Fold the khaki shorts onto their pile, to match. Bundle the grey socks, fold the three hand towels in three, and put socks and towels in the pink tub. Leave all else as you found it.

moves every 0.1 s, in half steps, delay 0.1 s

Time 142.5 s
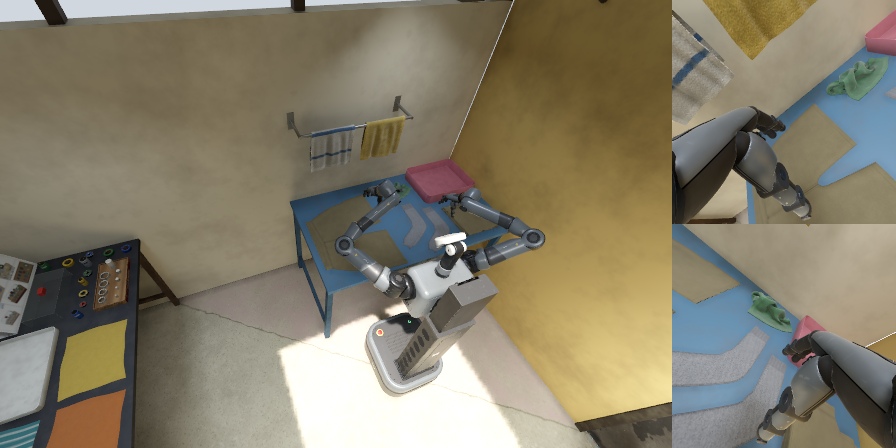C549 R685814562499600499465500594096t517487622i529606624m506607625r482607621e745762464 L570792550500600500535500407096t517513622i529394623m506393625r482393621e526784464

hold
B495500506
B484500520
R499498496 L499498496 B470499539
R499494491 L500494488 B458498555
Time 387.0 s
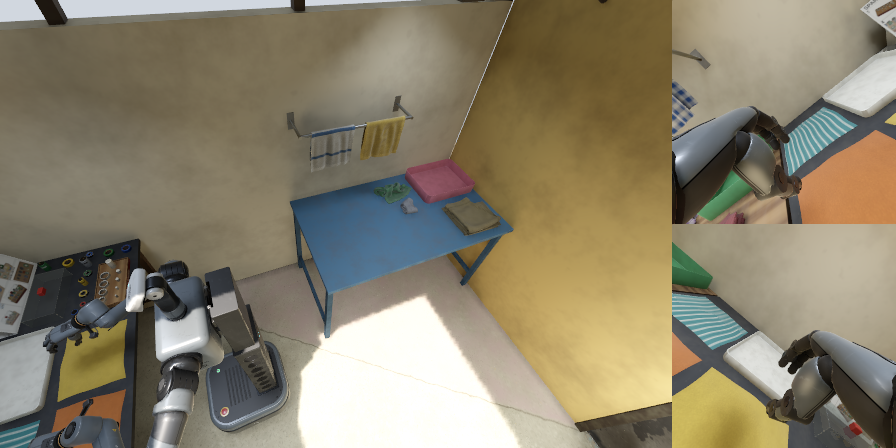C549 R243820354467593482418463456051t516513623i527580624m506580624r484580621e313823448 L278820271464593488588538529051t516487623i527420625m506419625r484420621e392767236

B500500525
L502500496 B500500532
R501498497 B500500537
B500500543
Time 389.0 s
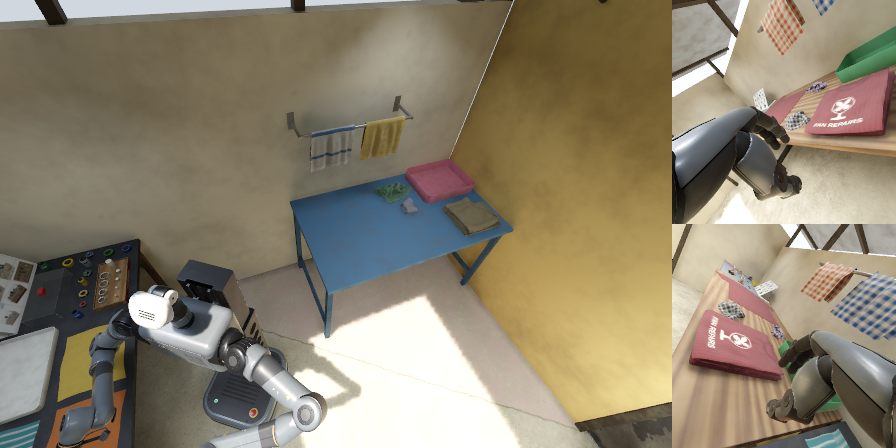C549 R314820242495593463488463408051t516513623i527580624m506580624r484580621e278823358 L402820224489593464528538588051t516487623i527420625m506419625r484420621e495767292

B500500579
B500500576
B500500574
B500500570
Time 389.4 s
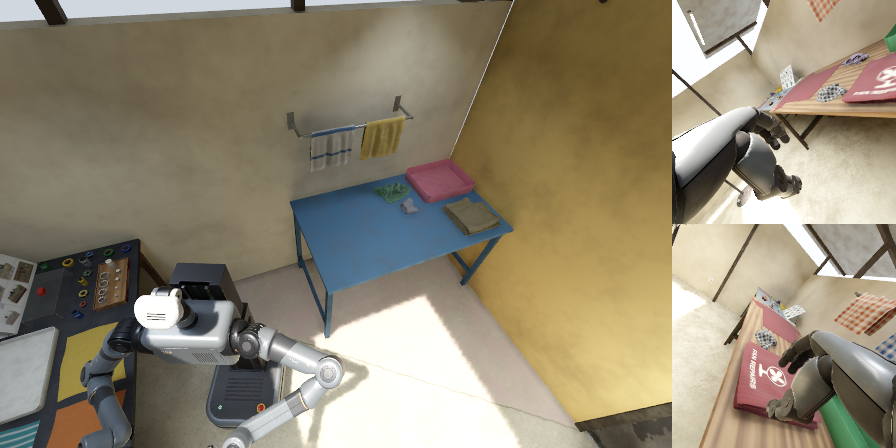C549 R346820229504593463510463408051t516513623i527580624m506580624r484580621e284823332 L436820231498593463506538593051t516487623i527420625m506419625r484420621e510767321

B500500565
B500500561
B500500555
R497500499 L497500499 B500500550
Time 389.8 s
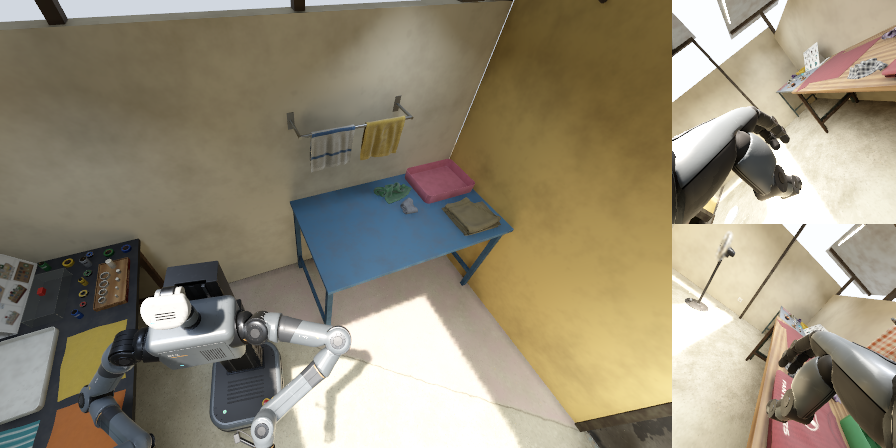C549 R374820224511593464528463412051t516513623i527580624m506580624r484580621e293823312 L461820244505593463488538592051t516487623i527420625m506419625r484420621e516767347

B500500545
B500500539
B500500532
R498498501 B500500525
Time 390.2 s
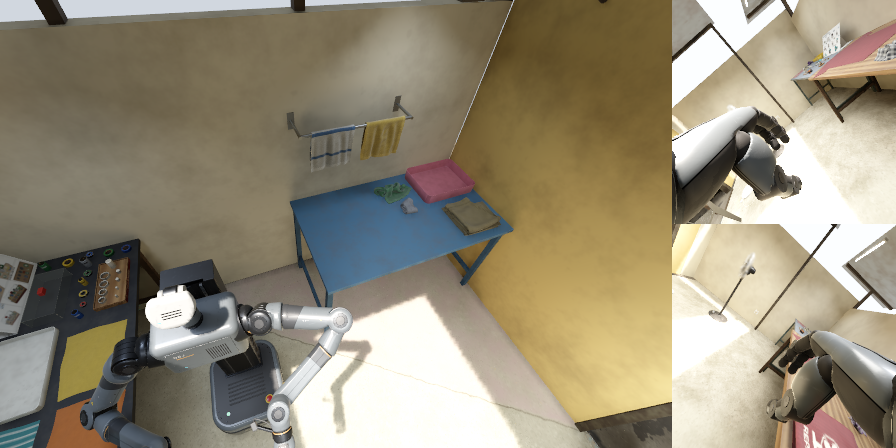C549 R393820223516593466540463416051t516513623i527580624m506580624r484580621e302823299 L477820255510593464475538589051t516487623i527420625m506419625r484420621e518767365

B500500519
R497500499 L497500499 B500500513
B500500506
L499500498
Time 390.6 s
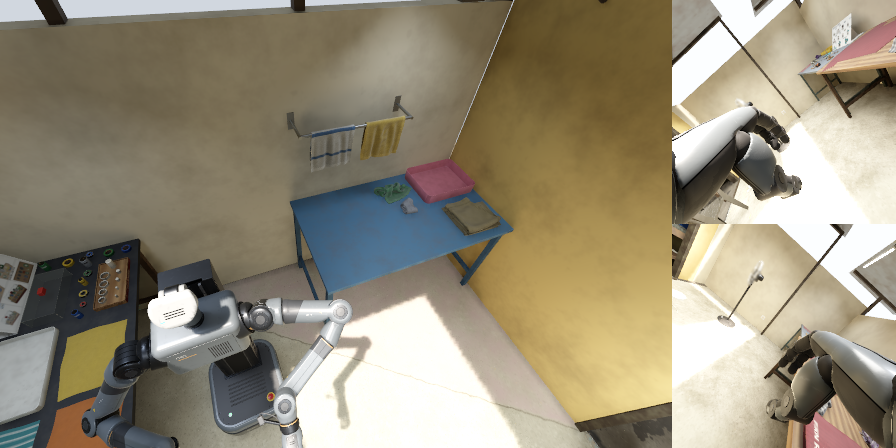C549 R400820224518593467544463418051t516513623i527580624m506580624r484580621e306823294 L482820260512593464471538588051t516487623i527420625m506419625r484420621e518767373

hold
hold
hold
hold
B501500503
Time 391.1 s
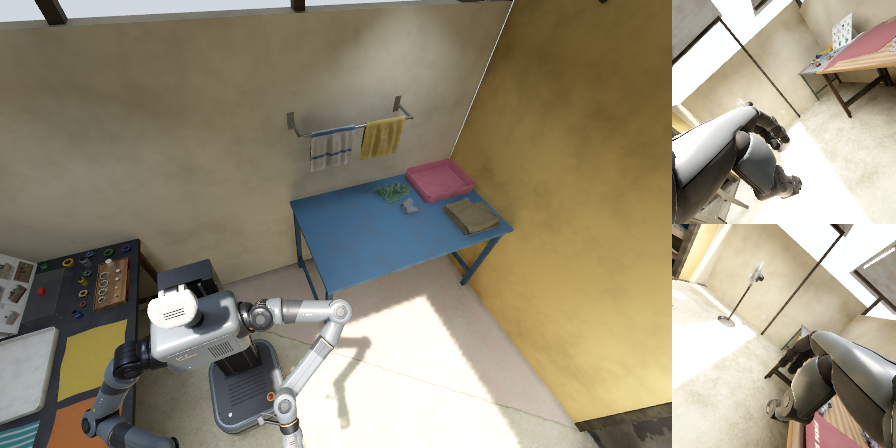C549 R400820224518593467544463418051t516513623i527580624m506580624r484580621e306823294 L482820259512593464471538588051t516487623i527420625m506419625r484420621e518767373

B503500509
B506500518
B509500527
R504500499 L503502501 B511500535
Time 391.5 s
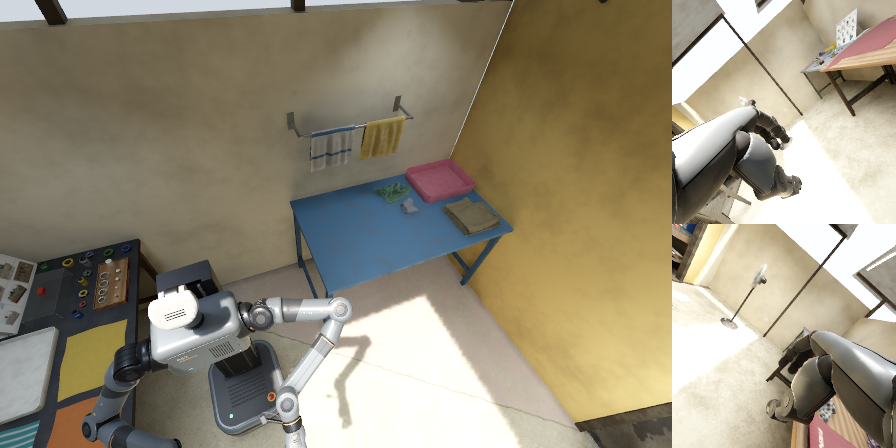C549 R405820223519593468547463420051t516513623i527580624m506580624r484580621e308823291 L486820261513593465468538587051t516487623i527420625m506419625r484420621e518767375

B514501542
L503500501 B516501548
L503500501 B519501554
B521501559
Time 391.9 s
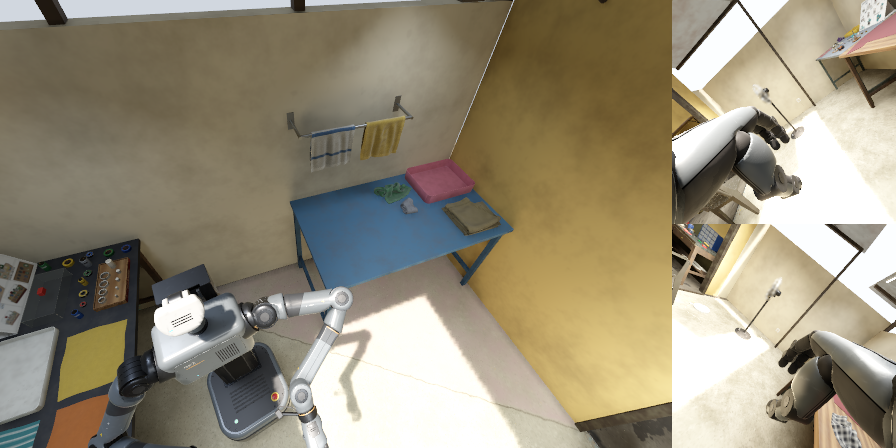C549 R428820221523593471557463427051t516513623i527580624m506580624r484580621e321823276 L503820270518593467456538582051t516487623i527420625m506419625r484420621e519767386

B522501565
R503500501 B524502570
B525502574
L501500502 B526502577
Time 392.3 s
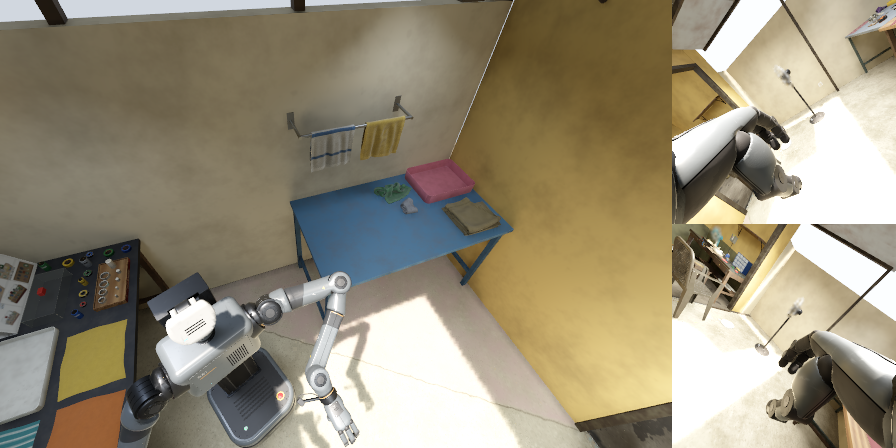C549 R462820224529593476571463440051t516513623i527580624m506580624r484580621e345823257 L525820287524593471441538571051t516487623i527420625m506419625r484420621e517767404

L501500502 B527502578
R501500502 B528502581
B528502582
B528502581
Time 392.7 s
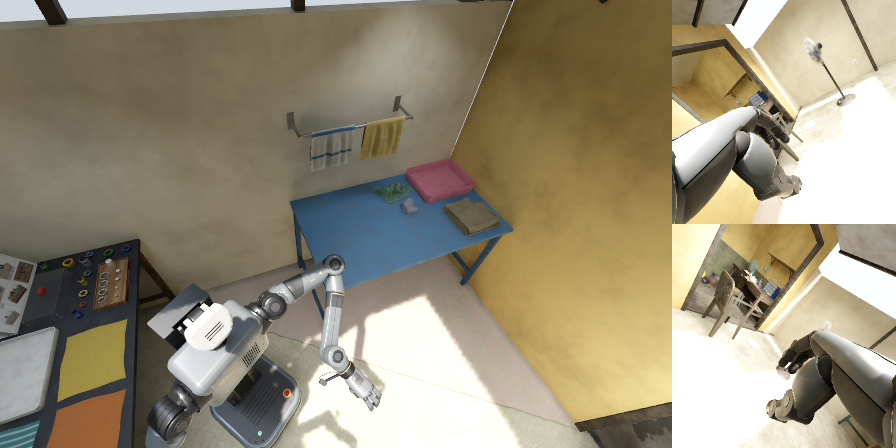C549 R501820236534593484583463459051t516513623i527580624m506580624r484580621e379823240 L547820313530593478425538555051t516487623i527420625m506419625r484420621e511767424

B528502580
B527502579
B526502577
B525502573
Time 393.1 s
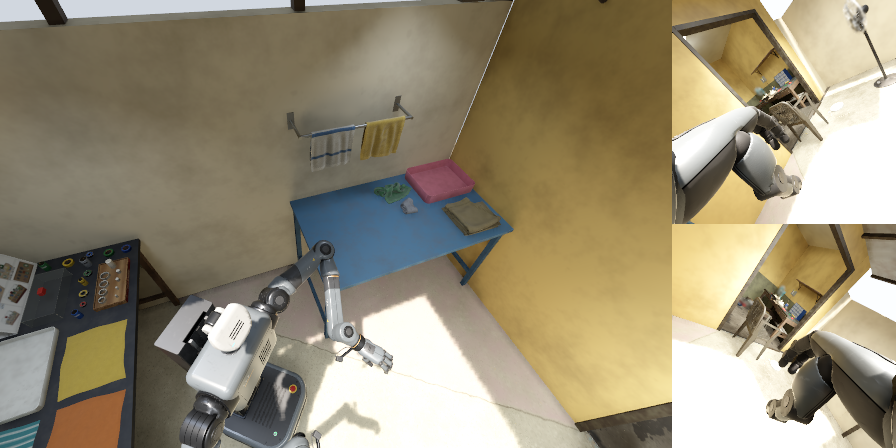C549 R536820258536593492591463481051t516513623i527580624m506580624r484580621e417823231 L562820343535593486414537535051t516487623i527420625m506419625r484420621e499767442

B524502568
B522502563
R499500498 B520502558
B518502551
